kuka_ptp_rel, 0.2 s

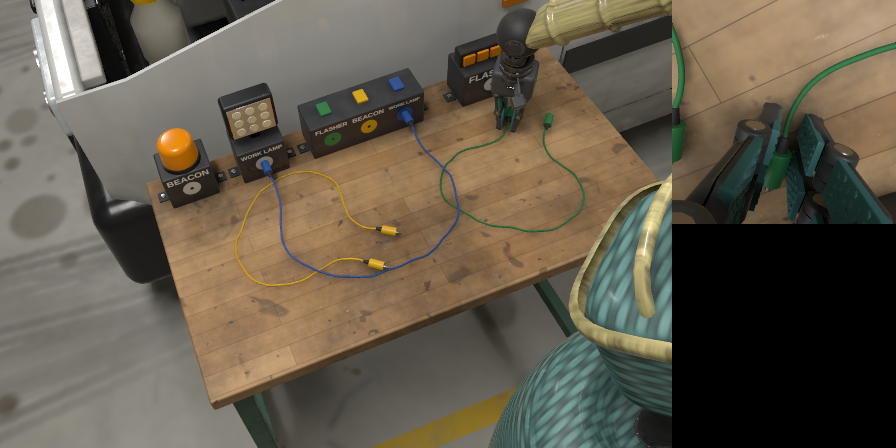R joints 142 50 15 108 111 55 -93, 681 -468 21, 2 -5 -100, 84 55 -1, 15. Torso joints 583. Base. Camera 13 358 1148, 50 -28 -82, -60 -80 -9

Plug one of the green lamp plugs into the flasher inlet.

PTP_REL {A1 1.17, A2 0.20, A3 0.02, A4 0.34, A5 0.32, A6 0.94, A7 -0.34}
GRIP(0.4)
